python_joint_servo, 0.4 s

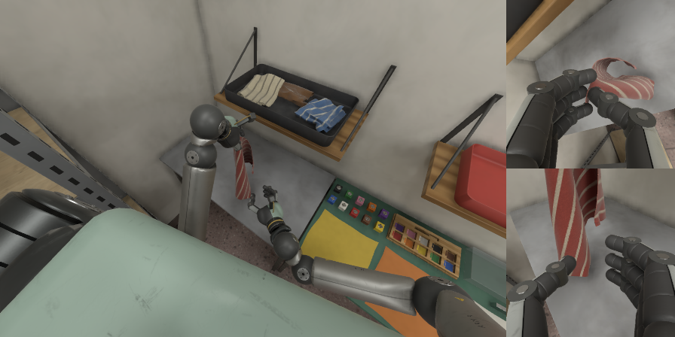R joints 37 22 -108 102 46 -33 125, 442 135 174, 70 63 -34, 67 -74 1, 34, tips 0 -26 145, 23 25 146, 0 25 147, -23 25 147. L joints 6 -2 5 138 -9 -107 43, 519 258 372, 61 6 -79, -59 -64 -50, 0, tips 0 6 143, 23 -3 144, 0 -11 147, -23 -3 144. Torso joints 851. Base. Head 23 54. Camera 121 28 827, 53 22 -81, 39 -92 0
right.servo_j([0.643, 0.382, -1.886, 1.781, 0.802, -0.571, 2.181])
right.gripper.move(0.034)
right.move_thumb(0.000, -0.026, 0.145)
right.move_index(0.023, 0.025, 0.146)
right.move_middle(0.000, 0.025, 0.147)
right.move_ring(-0.023, 0.025, 0.147)
left.servo_j([0.112, -0.035, 0.083, 2.409, -0.161, -1.860, 0.758])
left.gripper.move(0.000)
left.move_thumb(0.000, 0.006, 0.143)
left.move_index(0.023, -0.003, 0.144)
left.move_middle(0.000, -0.011, 0.147)
left.move_ring(-0.023, -0.003, 0.144)
torso.move(0.851)
base.move(0.000, 0.000, 0.000)
head.move(0.397, 0.950)

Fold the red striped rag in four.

right.servo_j([0.646, 0.353, -1.888, 1.767, 0.823, -0.605, 2.190])
right.gripper.move(0.033)
right.move_index(0.023, 0.026, 0.147)
right.move_ring(-0.023, 0.026, 0.147)
left.servo_j([0.114, -0.026, 0.077, 2.408, -0.155, -1.862, 0.815])
left.move_thumb(0.000, -0.001, 0.139)
left.move_middle(0.000, -0.003, 0.143)
left.move_ring(-0.023, -0.003, 0.143)
head.move(0.395, 0.948)
